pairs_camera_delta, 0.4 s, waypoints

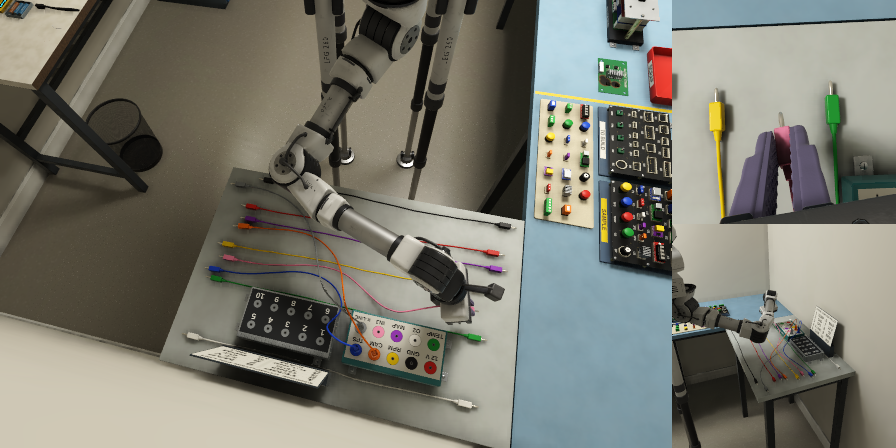R 283 179 870, 51 44 73, -8 88 -48, 11. Base. Camera 952, -5 -40 -92

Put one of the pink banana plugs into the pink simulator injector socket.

position x=-67 y=+3 z=-27 rotation rx=-2.4 ry=-24.8 rz=+3.3 grip=-11
